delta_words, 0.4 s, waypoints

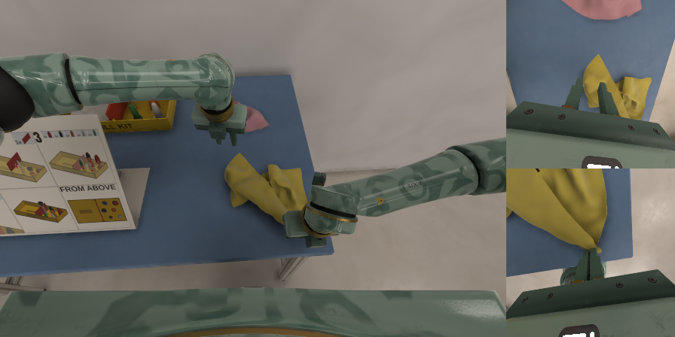R 115 545 169, -5 99 12, 100 4 8, 2. L -68 458 383, 3 99 17, 99 -1 -14, 29. Base. Head 0 57. Camera 593, 0 84 54, 100 0 0

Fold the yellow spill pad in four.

R right 6 up 1 near 2 cw 1 close 2 L right 66 down 11 near 1 tipaway 2 cw 9 tipright 1 B500500500
